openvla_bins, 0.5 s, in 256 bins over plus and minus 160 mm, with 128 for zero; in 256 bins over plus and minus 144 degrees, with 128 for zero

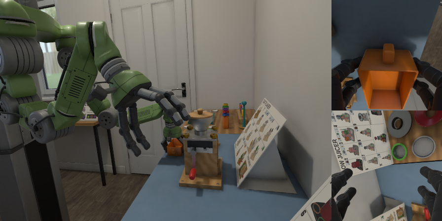R -14 48 432, 58 81 -11, -66 54 52, 112, tips 18 -64 147, 18 63 147, -18 63 147, -18 -64 147. L 52 202 1093, 16 86 49, -96 1 29, 73, tips 19 46 147, 18 -43 147, -18 -43 147, -18 45 146. Base. Camera 466, -8 -97 -21

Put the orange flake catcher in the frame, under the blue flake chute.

128 128 128 128 128 128 226 128 128 128 128 128 128 128 128 128 128 128 128 115 101 104 127 139 132 118 128 128 128 128 128 128 128 128 128 128 128 128 128 128 128
